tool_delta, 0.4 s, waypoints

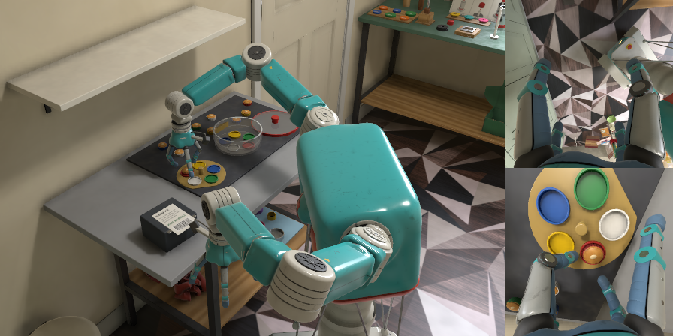R -227 1030 1507, 0 100 1, -94 0 -34, 44, tips 0 -29 123, 92 0 112, 0 29 123, -91 0 113. L -68 935 897, -1 100 0, -8 0 100, 126, tips 0 73 123, 73 0 123, 0 -73 123, -73 0 123. Base. Camera 1081, 0 57 82, 100 0 0

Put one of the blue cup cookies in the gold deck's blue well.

R343534499501500547501t500501500i504500497m500500500r495500496 L500500500 B500500500
